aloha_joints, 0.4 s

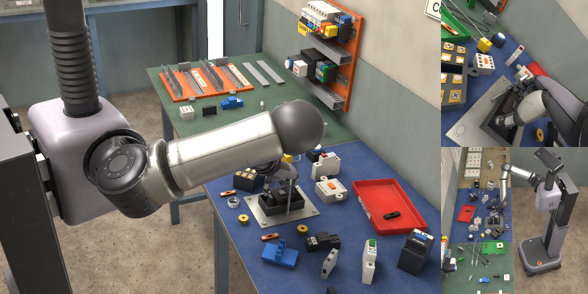R joints 116 31 41 119 47 54 -55, 487 -65 44, 4 13 -99, 97 -26 0, 40, tips 13 3 105, 13 75 106, 5 36 62, -8 34 55. Torso joints 800. Base. Camera -148 -757 792, 46 70 -55, 83 -55 0
[2.030, 0.542, 0.716, 2.086, 0.826, 0.951, -0.967, 0.50, 0.013, 0.003, 0.105, 0.013, 0.075, 0.106, 0.005, 0.036, 0.062, -0.008, 0.034, 0.055, 0.800, 0.000, 0.000, 0.000]

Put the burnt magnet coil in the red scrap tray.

[2.030, 0.543, 0.716, 2.086, 0.825, 0.950, -0.967, 0.40, 0.012, 0.007, 0.105, 0.013, 0.069, 0.106, 0.005, 0.036, 0.063, -0.008, 0.034, 0.055, 0.800, 0.000, 0.000, 0.000]
